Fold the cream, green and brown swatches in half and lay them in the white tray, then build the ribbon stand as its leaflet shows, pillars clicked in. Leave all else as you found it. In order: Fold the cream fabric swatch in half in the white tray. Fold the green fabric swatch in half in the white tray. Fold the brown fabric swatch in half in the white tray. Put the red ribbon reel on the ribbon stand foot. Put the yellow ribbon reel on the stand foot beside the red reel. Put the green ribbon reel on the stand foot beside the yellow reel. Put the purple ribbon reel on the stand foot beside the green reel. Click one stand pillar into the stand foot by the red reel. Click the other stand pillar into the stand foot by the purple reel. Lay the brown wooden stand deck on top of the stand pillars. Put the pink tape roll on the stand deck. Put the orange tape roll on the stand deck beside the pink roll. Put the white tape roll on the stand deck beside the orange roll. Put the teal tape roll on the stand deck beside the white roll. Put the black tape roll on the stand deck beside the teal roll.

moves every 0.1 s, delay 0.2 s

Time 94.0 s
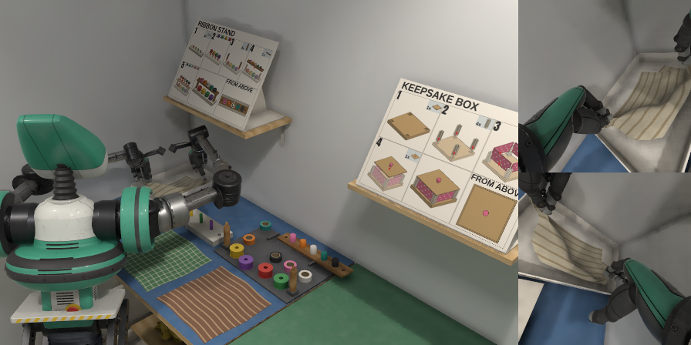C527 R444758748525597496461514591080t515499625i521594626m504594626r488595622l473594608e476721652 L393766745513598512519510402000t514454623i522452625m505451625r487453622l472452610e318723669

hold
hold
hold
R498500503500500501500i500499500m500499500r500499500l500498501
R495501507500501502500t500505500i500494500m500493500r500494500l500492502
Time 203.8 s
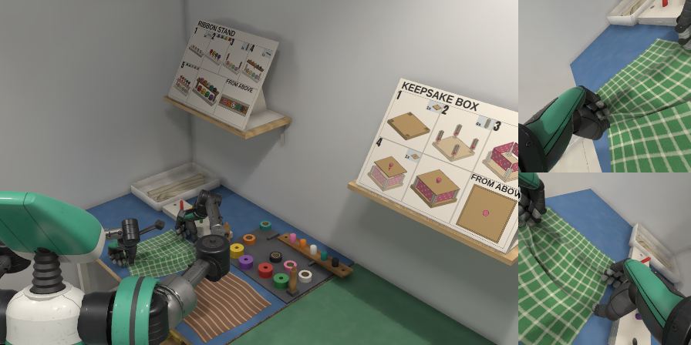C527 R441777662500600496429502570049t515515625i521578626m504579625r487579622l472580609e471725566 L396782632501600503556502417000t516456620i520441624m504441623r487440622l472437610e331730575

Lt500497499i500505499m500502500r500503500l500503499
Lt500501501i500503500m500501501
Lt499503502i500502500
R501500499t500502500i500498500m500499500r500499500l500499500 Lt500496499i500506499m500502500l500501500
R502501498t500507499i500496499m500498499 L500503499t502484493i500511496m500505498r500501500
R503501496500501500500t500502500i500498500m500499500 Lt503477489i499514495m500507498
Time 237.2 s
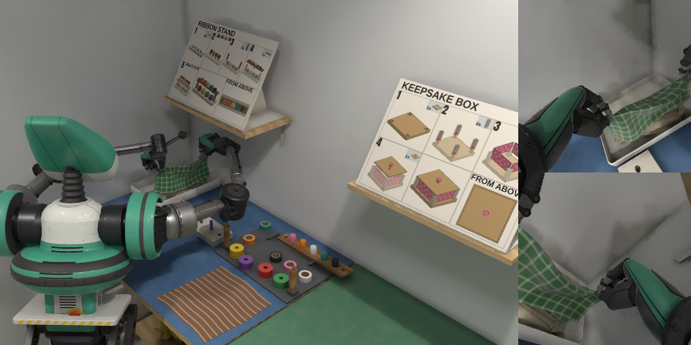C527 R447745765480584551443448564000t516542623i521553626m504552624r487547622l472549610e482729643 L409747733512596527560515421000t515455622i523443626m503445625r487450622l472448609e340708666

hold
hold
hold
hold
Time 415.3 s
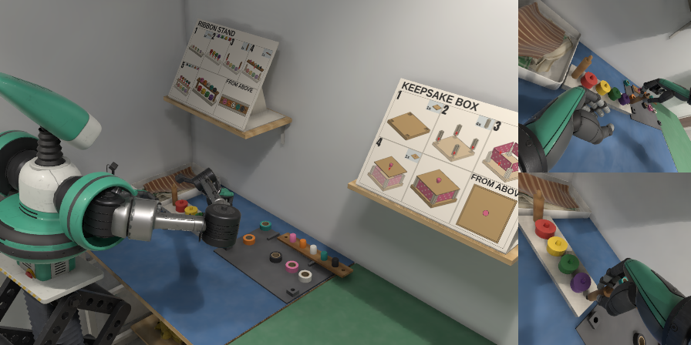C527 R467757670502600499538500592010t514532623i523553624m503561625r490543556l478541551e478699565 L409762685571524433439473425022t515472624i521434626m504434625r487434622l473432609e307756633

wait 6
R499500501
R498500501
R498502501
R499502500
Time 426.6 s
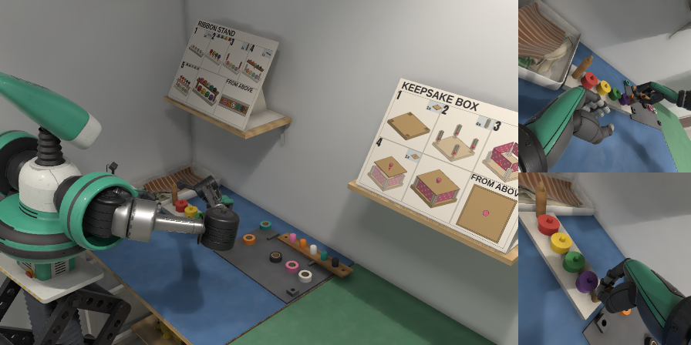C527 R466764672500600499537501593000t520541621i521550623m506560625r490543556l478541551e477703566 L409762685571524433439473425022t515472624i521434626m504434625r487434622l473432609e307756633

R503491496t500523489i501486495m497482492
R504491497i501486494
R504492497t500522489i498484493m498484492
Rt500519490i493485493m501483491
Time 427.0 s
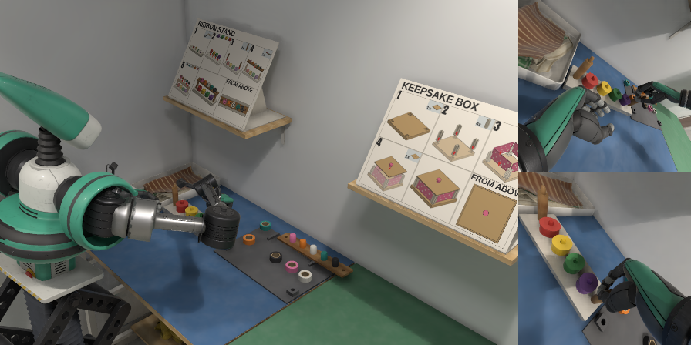C527 R466762671499600499537501593000t519544621i525551625m505557625r490543556l478541551e477701566 L409762685571524433439473425022t515472624i521434626m504434625r487434622l473432609e307756633

hold
Rt502513493i493488495
Rt503511495i495487495
Ri496486494m501485492
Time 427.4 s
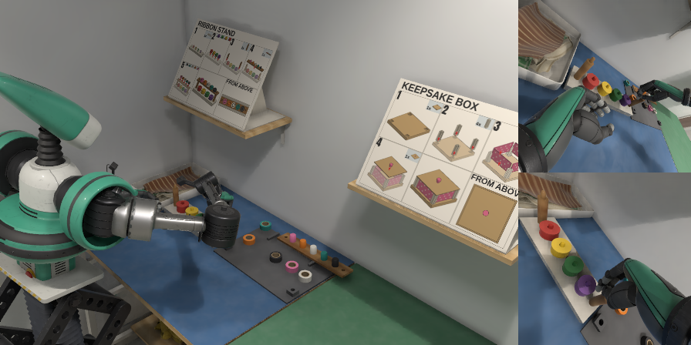C527 R466761671499600499537501593000t515555616i523548624m504554624r490543556l478541551e477701566 L409762685571524433439473425022t515472624i521434626m504434625r487434622l473432609e307756633

Rt504511494i496485493m501484492
Rt503511494
Ri494489495
R502500496m500484491
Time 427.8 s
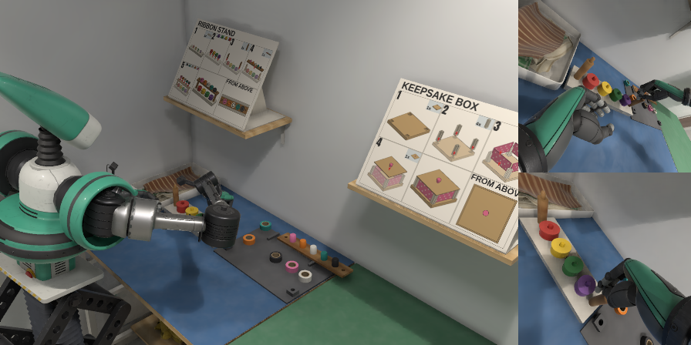C527 R467761671500600499537501593000t516555617i524546624m505554625r490543556l478541551e477700565 L409762685571524433439473426022t515472624i521434626m504434625r487434622l473432609e307756633

Rm499483491
R500499497t503512493i494486493
R497498498
R494497500t502513493m498483491
R492497501i494485493
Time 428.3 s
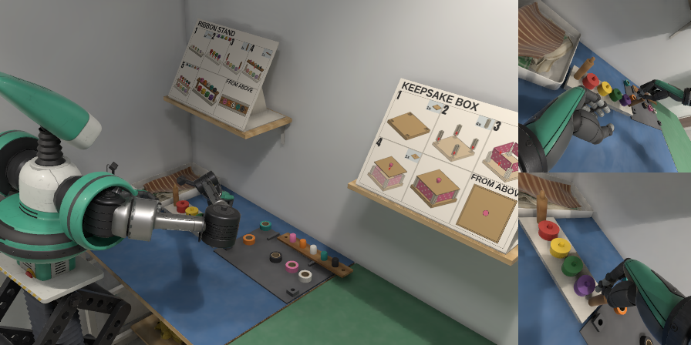C527 R467761671500600499538501593000t517555617i524547625m507553625r490543556l478541551e477700566 L409762685571524433439473426022t515472624i521434626m504434625r487434622l473432609e307756633

Rm498483490
Rt503514492
Ri494484492m499484491
hold
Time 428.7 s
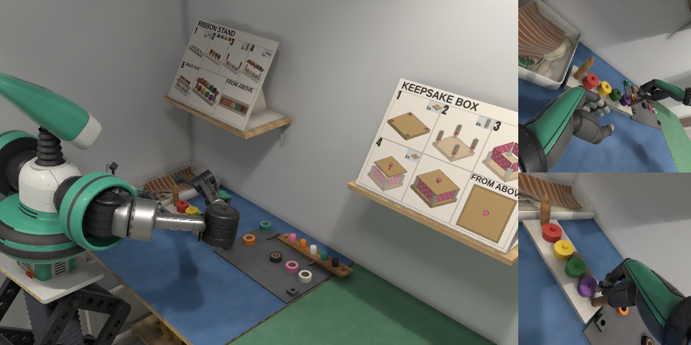C527 R464760672500600499538501593000t516554618i524547625m505551625r490543556l478541551e477701567 L409762685571524433439473425022t515472624i521434626m504434625r487434622l473432609e307756633

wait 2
R500499499t502508495i496489495m500488493r500501498l500501499
Rt500501499i499493497m500492496l500501498
Rt499493502i501497499m500496499r500501498
Rt498488503i503499500m501499500r500501500
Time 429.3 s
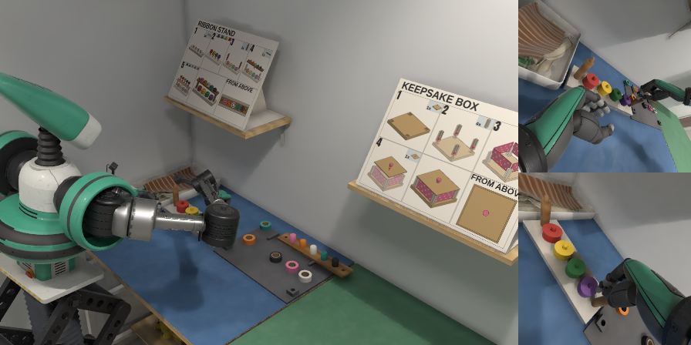C527 R464760672500600499538501593000t515554618i523547625m505551625r490544554l478542550e477701567 L409762685571524433439473425022t515472624i521434626m504434625r487434622l473432609e307756633

Rr500499502l501499502
Ri501500500m500499499r500499501l500499501
Rt496484504i502507502m500506501r500499502l501498504
R500500500t495473504i503520504m500516501r500499505
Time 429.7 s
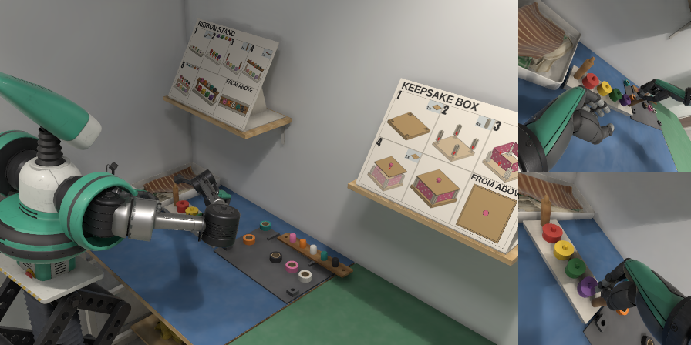C527 R464760672500600499538501593000t516550618i526546624m505550626r490543555l478542550e477701567 L409762685571524433439473425022t515472624i521434626m504434625r487434622l473432609e307756633

Rt495466504i503528505m501526501r500498509l501499506
Rt498473502i501525503m501520500r500498505l500499504
Rt501487501i499517500m500513499r500500502
Ri498509499m500505499r500500502l500500502
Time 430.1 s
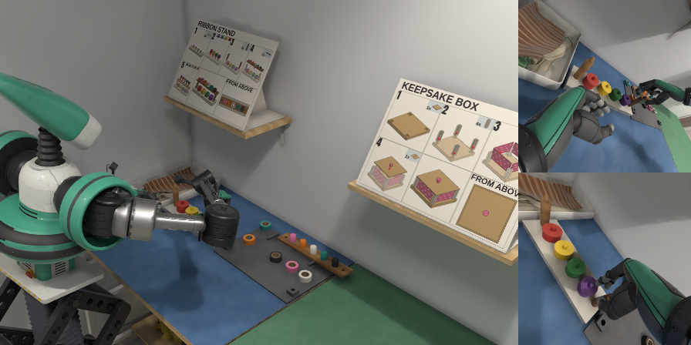C527 R464760672500600499538501592036t511520622i528570629m506573626r490541563l478540556e477701567 L409762685571524433439473425022t515472624i521434626m504434625r487434622l473432609e307756633

Rt502499501i498504498
Rt501500501i499506498
Rt501500501i499504498r500500502l501500502
Ri499504498r500499501
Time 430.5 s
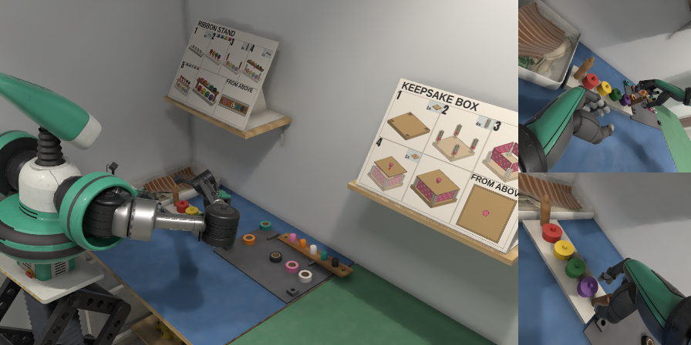C527 R464760672500600499538501592045t513516623i525575628m506577625r490541565l478540558e477701567 L409762685571524433439473425022t515472624i521434626m504434625r487434622l473432609e307756633

Rt501500501i499500498r500499501
hold
Rt501501501i499499499
hold
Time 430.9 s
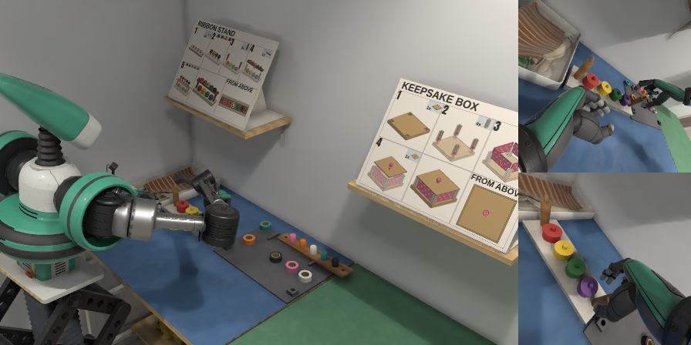C527 R464760672500600499538501592046t514516624i524577626m506577625r490540566l479540559e477701567 L409762685571524433439473425022t515472624i521434626m504434625r487434622l473432609e307756633

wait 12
R501500499t501505500i500495500m500495500
R503501497
R505502495i500495500m501495500
R507503494501500500500t500504499m500498499
R507503494t500510498i500495499m500495498r500501498l500500498
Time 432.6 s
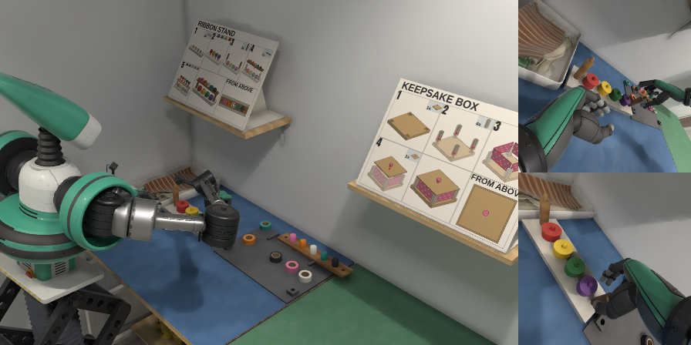C527 R465761671500600499538501592037t515521624i523572626m506573625r490540566l479540559e477701566 L409762685571524433439473425022t515472624i521434626m504434625r487434622l473432609e307756633

R508503494t500501500i500499500m500499500r500501500l500499500
R506502495t500498501i500501500r500500501
R505501496
hold
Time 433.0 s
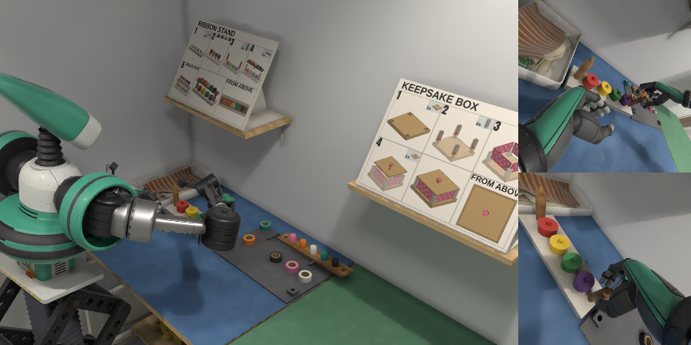C527 R468762669500600500538500592031t515525624i523570625m506570625r490541566l479539559e477701563 L409762685571524433439473425022t515472624i521434626m504434625r487434622l473432609e307756633

R501500499
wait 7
Rt500506500i500495500m500495500
hold
Rt500506500i500495500m500495500
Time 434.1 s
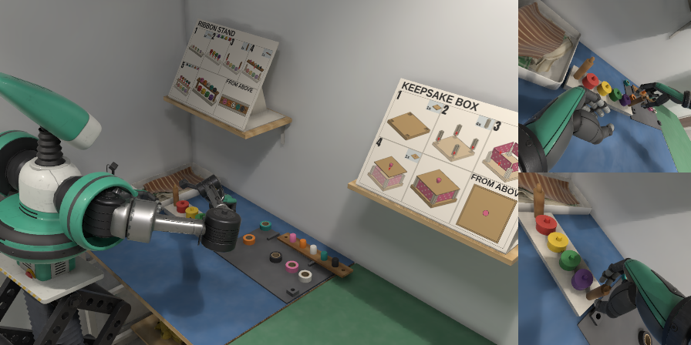C527 R469762668500600500538501592033t515523625i523571625m506571625r490540566l479539559e478701562 L409762685571524433439473425022t515472624i521434626m504434625r487434622l473432609e307756633

Rt500505500i500495500m500495500
Rt500505500i500495500m500495500
Rt500502500i500495500m500495500
Rt500499500i500495500m500495500
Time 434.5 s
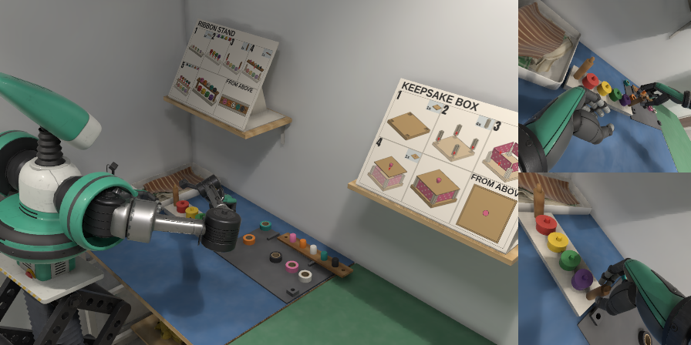C527 R469762668500600500538501592020t515529625i524565625m506564625r490540566l479539559e478701562 L409762685571524433439473425022t515472624i521434626m504434625r487434622l473432609e307756633

R500500500t500505498i500498499m500499499
Rt501516495i499495498m500495497r500500498l500501499
Rt502525491i498491496m499492495r500500497l501500497
Rt503527490i498488496m499489495l501501497
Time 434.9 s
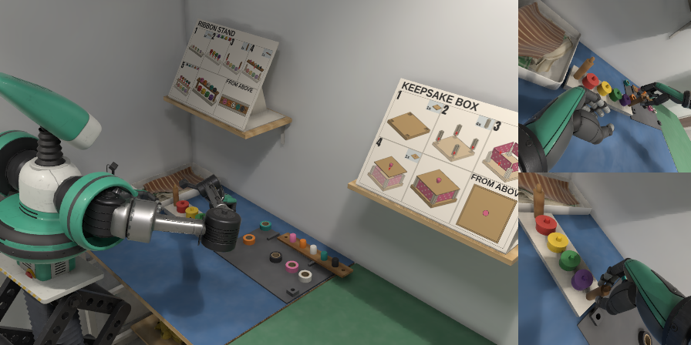C527 R469762668500600500538501592016t515531624i524562625m506561625r490540566l479539559e478701562 L409762685571524433439473425022t515472624i521434626m504434625r487434622l473432609e307756633

Rr500500497
Rr500500497l501500498
Rr500500497l500500498
Rr500500497l500500498
hold
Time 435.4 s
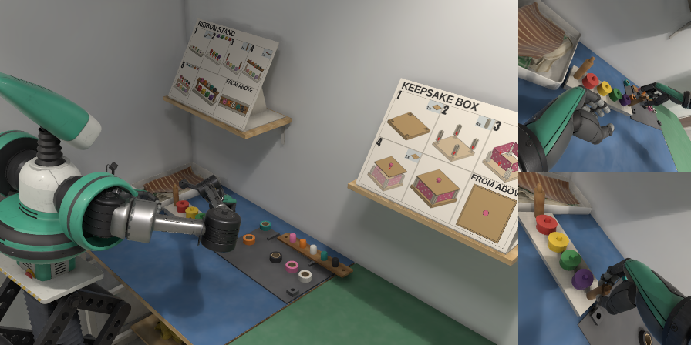C527 R469762668500600500538501592013t515532624i524561625m506560624r490540562l479539556e478701562 L409762685571524433439473425022t515472624i521434626m504434625r487434622l473432609e307756633

R500498500r500500497l500501498
hold
R500497501
R500496501r500501498l500501498
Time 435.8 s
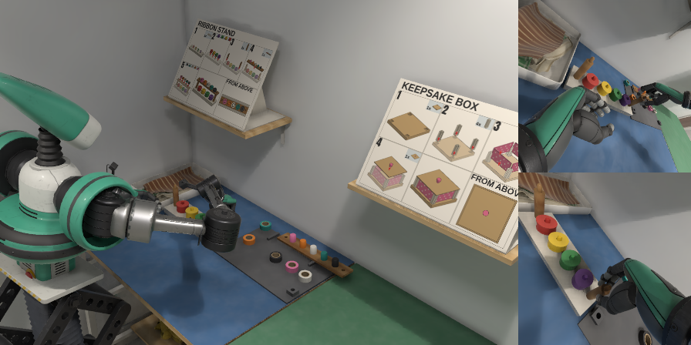C527 R469762668500600500538501592013t515533624i524561625m506560625r490540558l479540553e478701562 L409762685571524433439473425022t515472624i521434626m504434625r487434622l473432609e307756633

R500495501
R500494500
Ri498487495r499502499l500501500
hold
hold
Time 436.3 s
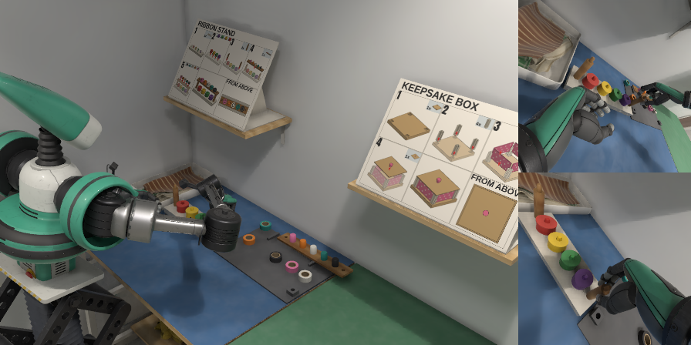C527 R469762668500600499538501592013t515533624i524562625m506560625r491541556l478541551e478701562 L409762685571524433439473425022t515472624i521434626m504434625r487434622l473432609e307756633

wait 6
R499498500
R499499500
R499500500
R499500500
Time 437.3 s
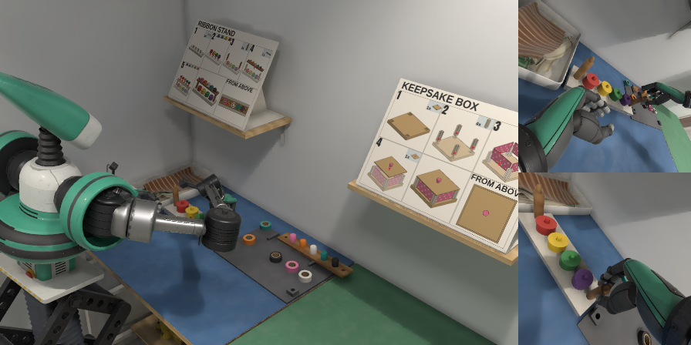C527 R469762668500600500538501592013t515533624i524561625m505560625r490542556l478542551e478701562 L409762685571524433439473425022t515472624i521434626m504434625r487434622l473432609e307756633

hold
hold
R499500500500500500500t501513496i498494498m500495498
Rt501500500i500500501m500499500
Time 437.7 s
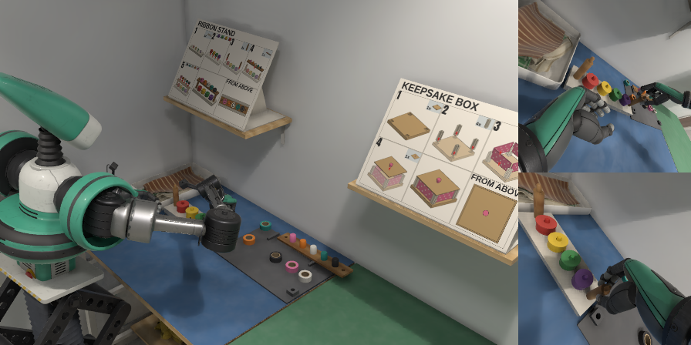C527 R469762668500600500538500592015t515531625i524562626m505561625r490542556l478542551e478701562 L409762685571524433439473425022t515472624i521434626m504434625r487434622l473432609e307756633

Rt500499500i500501500m500501500
Rt500499500i500502500m500502500
Rt500499499i500502499m500502499
Rt500498500i500503500m500503500
R500500499t500491500i500508500m500509500r500500503l501498502
Rt500489500i500510500m501513500r500499504l500499503
Rt500492500m501509500r500498507l501498505
Rl500499503
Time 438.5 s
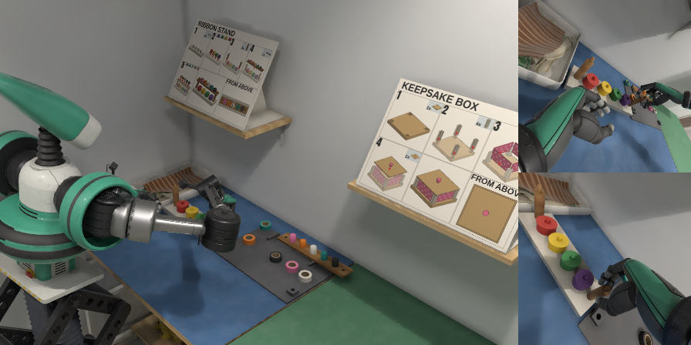C527 R469762668500600500538500592028t515525624i524568625m505568625r490542557l478541552e478701562 L409762685571524433439473425022t515472624i521434626m504434625r487434622l473432609e307756633

Rr500500504
Rr500500502l500500502
Rr500500502
Rr500500502
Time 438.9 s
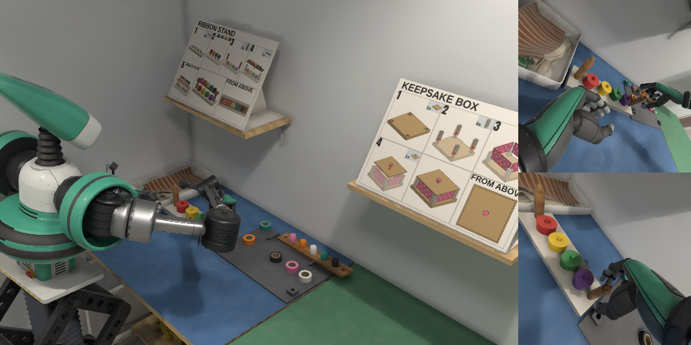C527 R469762668500600500538500592040t515519624i524574625m506575625r490541564l478540557e478701562 L409762685571524433439473425022t515472624i521434626m504434625r487434622l473432609e307756633

Rr500500502l500500502
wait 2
R500490500t500494500i499506500m500506500l501499501
R501479500500501500500t500488500i499512500m500511500
R503468499500502500500t500486500i500514500m500514500
R508465497500503500500
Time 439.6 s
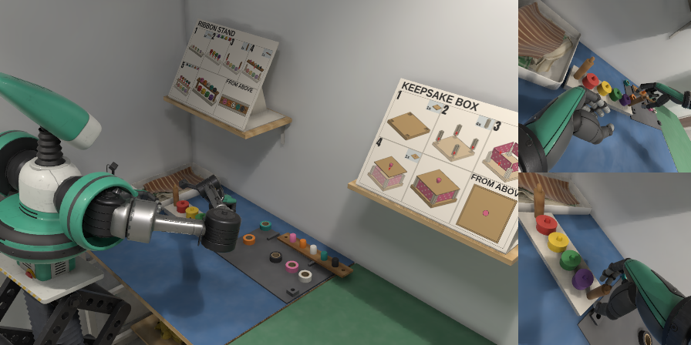C527 R469760668500600500538500592046t515517624i524577625m506578625r490541566l478539560e478700562 L409762685571524433439473425022t515472624i521434626m504434625r487434622l473432609e307756633

R523476493500504500500e503487491
R538493489500506500500e503490486
R547504486500507500500
R548506486500508500500
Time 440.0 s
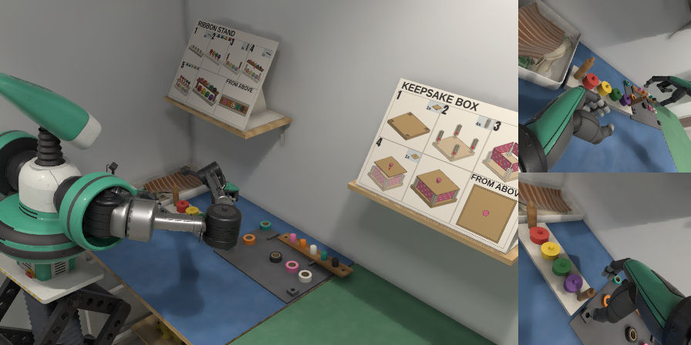C527 R475749666500600500543500590069t515505624i524589625m506589625r490541566l479539560e479695558 L409762685571524433439473425022t515472624i521434626m504434625r487434622l473432609e307756633

R548507486500508499500
R546508486500507499500
R547509485500507500500
R547509485500507500500
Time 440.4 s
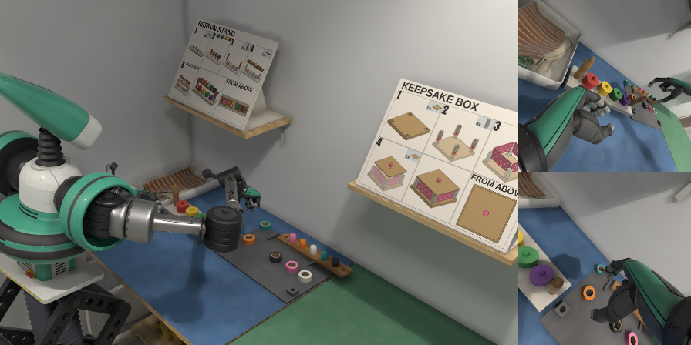C527 R494752660500600500552500585070t515504624i524589625m506589625r490541566l479539560e479696553 L409762685571524433439473425022t515472624i521434626m504434625r487434622l473432609e307756633

R547509485500507500500
R546509485500507499500
R546510485500508499500e500500502
R546509486500508499500e500500506
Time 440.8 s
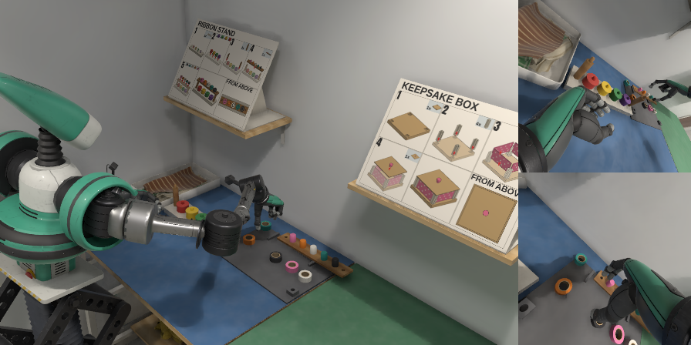C527 R513755654499600500560501580070t515504624i524589625m506589625r490541566l479539560e479697552 L409762685571524433439473425022t515472624i521434626m504434625r487434622l473432609e307756633

R547508486500507499500e500501509
R546510486500507499500
R545513487500508499500
R541516490499508498500
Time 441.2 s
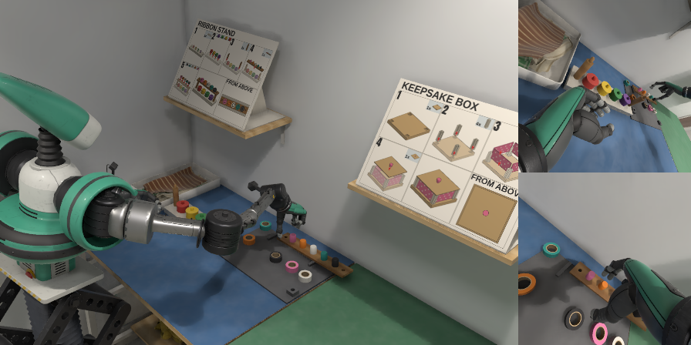C527 R532759648500600500568500574070t515504624i524589625m506589625r490541566l479539560e479697555 L409762685571524433439473425022t515472624i521434626m504434625r487434622l473432609e307756633

R532518494498507497500
R521517499498505497500
R510511501
hold
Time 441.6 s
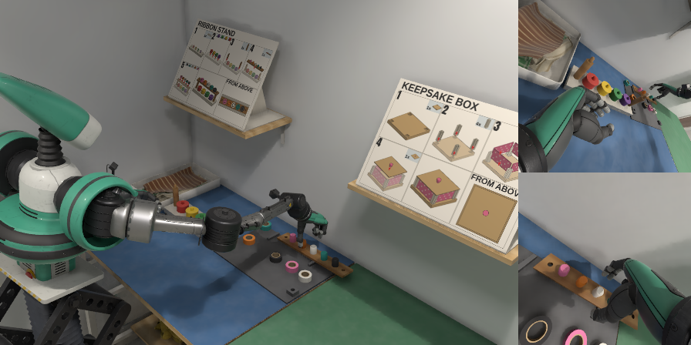C527 R547766645501600498575500566070t515504624i524589625m506589625r490541566l479539560e477701564 L409762685571524433439473425022t515472624i521434626m504434625r487434622l473432609e307756633

hold
hold
hold
R500500500
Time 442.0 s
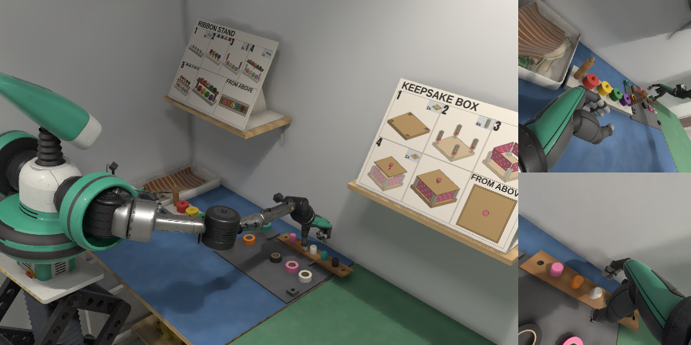C527 R549767645503600497576500565070t515504624i524589625m506589625r490541566l479539560e477701565 L409762685571524433439473425022t515472624i521434626m504434625r487434622l473432609e307756633

hold
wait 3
R500503500t500502500i500498500m500498500
R500507500t501505500i500497500r500500499l500500499
R499512501t500502500i500499500l500501500
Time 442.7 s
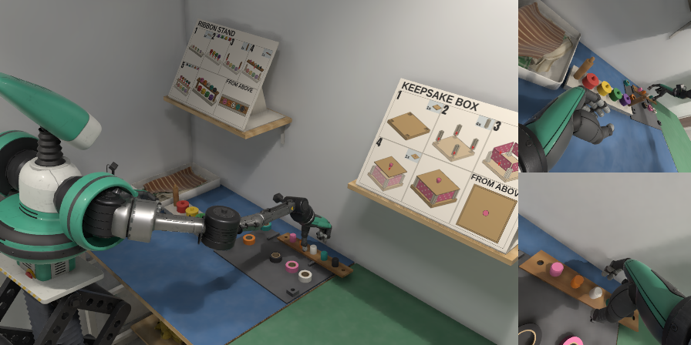C527 R549768645503600497576500565069t515505624i524589625m506589625r490541566l479539560e477701565 L409762685571524433439473425022t515472624i521434626m504434625r487434622l473432609e307756633

R499514501
R499517500
R500516500t500499500
R500513500l500499500
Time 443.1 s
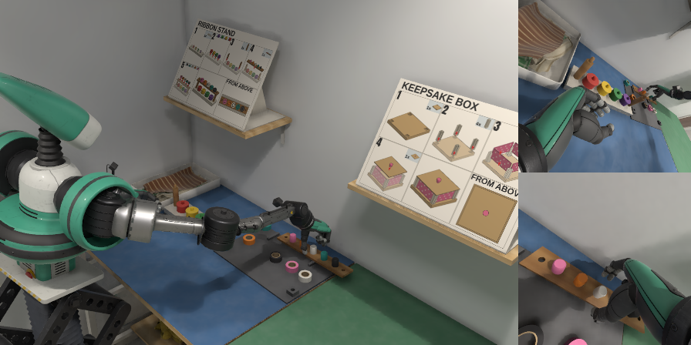C527 R549774645503600497576500566065t515507624i524587625m506588625r490540566l479540560e476704567 L409762685571524433439473425022t515472624i521434626m504434625r487434622l473432609e307756633

R500510500
hold
hold
hold
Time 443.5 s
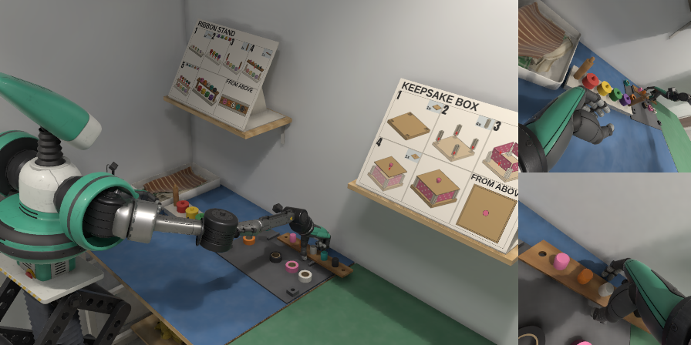C527 R549778645503600497576500566066t515507624i524588625m506588625r490540566l478539560e475706569 L409762685571524433439473425022t515472624i521434626m504434625r487434622l473432609e307756633

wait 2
Rt500505500i500494500m500495500
hold
Rt500505500i500494500m500495500
Rt500504500i500494500m500495500
Rt500504500i500495500m500495500
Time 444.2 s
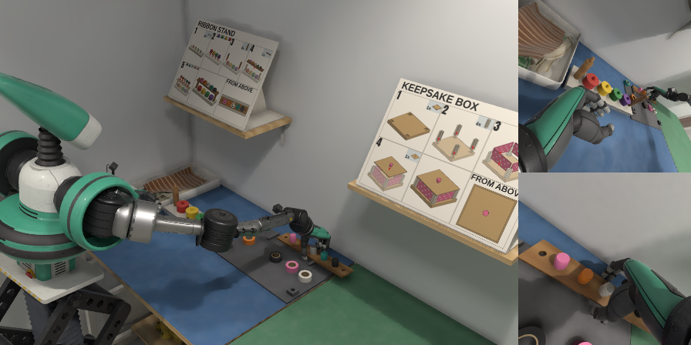C527 R549778645503600497576500566057t515510624i524582625m506583625r490540566l478539560e475706569 L409762685571524433439473425022t515472624i521434626m504434625r487434622l473432609e307756633

Rt500504500i500495500m500496500
Rt500504500i500501500m500496500
Rt500499500i499500500m500501500
Rt501509499i499495499m500496499r500500499l501501499
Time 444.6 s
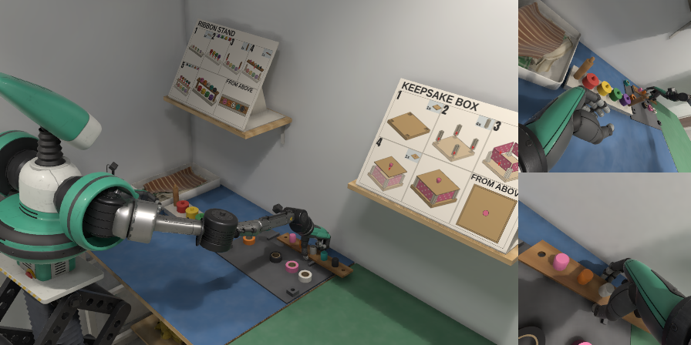C527 R549778645503600497576500566050t515514624i524578625m506579625r490540565l479539559e475706569 L409762685571524433439473425022t515472624i521434626m504434625r487434622l473432609e307756633

Rt501519497i499490499m500492498r500500497l501500497
Rt502527494i499487498m500487497
Rt502525495r500500497l501500497
Rt502526494i499486498m499487497r500500497l501500497
hold
Rr500500497l500500498
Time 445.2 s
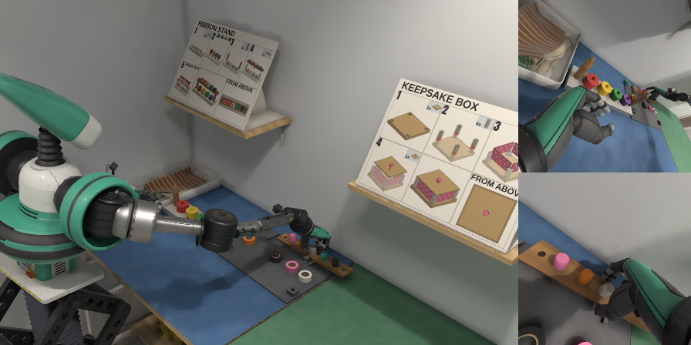C527 R549778645503600497576500566046t515516624i524577625m507577625r490540562l479539556e475706569 L409762685571524433439473425022t515472624i521434626m504434625r487434622l473432609e307756633

Rr500501497l500500498
hold
Rr500501498l500501498
hold
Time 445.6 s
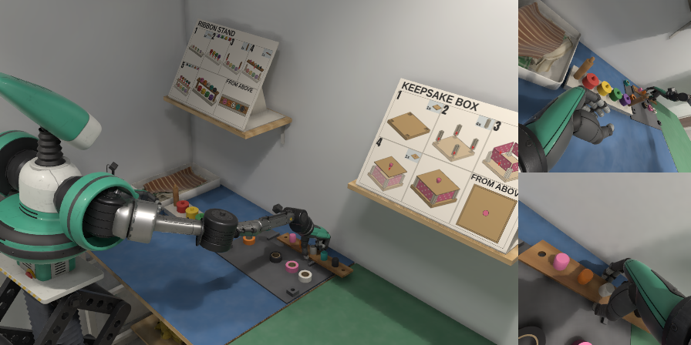C527 R549778645503600498576500566046t515516624i524577625m506577625r490541558l479539553e475706569 L409762685571524433439473425022t515472624i521434626m504434625r487434622l473432609e307756633

hold
Rr499501499l500501499
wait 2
R500497500r500501499l500501499
R500493500
R500486500
R500482500
